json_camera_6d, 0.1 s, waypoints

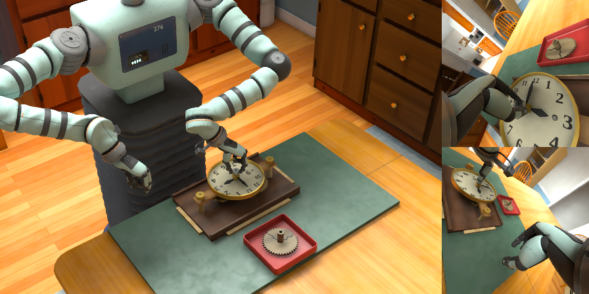R -217 110 1574, 4 77 64, 91 24 -34, 15, tips 13 20 105, 12 58 106, 5 36 62. L 45 68 1713, 4 77 64, -100 2 3, 7, tips 14 -25 104, 13 -52 105, 6 -37 53. Base. Camera 1264, -3 -77 -63
{"right": {"position": [-0.217, 0.110, 1.574], "rotation": [0.415, -0.593, 0.690, 0.909, 0.239, -0.341], "gripper": 0.015, "thumb": [0.013, 0.020, 0.105], "index": [0.012, 0.058, 0.106], "middle": [0.005, 0.036, 0.062]}, "left": {"position": [0.045, 0.068, 1.713], "rotation": [-0.006, 0.638, -0.770, -0.999, 0.025, 0.028], "gripper": 0.007, "thumb": [0.014, -0.025, 0.104], "index": [0.013, -0.052, 0.105], "middle": [0.006, -0.037, 0.053]}, "base": [0.000, 0.000, 0.000]}

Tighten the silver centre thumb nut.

{"right": {"position": [-0.217, 0.110, 1.574], "rotation": [0.401, -0.595, 0.696, 0.915, 0.229, -0.331], "gripper": 0.016, "thumb": [0.013, 0.020, 0.105], "index": [0.012, 0.058, 0.106], "middle": [0.005, 0.037, 0.062]}, "left": {"position": [0.044, 0.068, 1.712], "rotation": [0.352, 0.589, -0.727, -0.935, 0.248, -0.252], "gripper": 0.011, "thumb": [0.015, -0.022, 0.104], "index": [0.014, -0.055, 0.105], "middle": [0.006, -0.037, 0.054]}, "base": [0.001, 0.000, 0.000]}
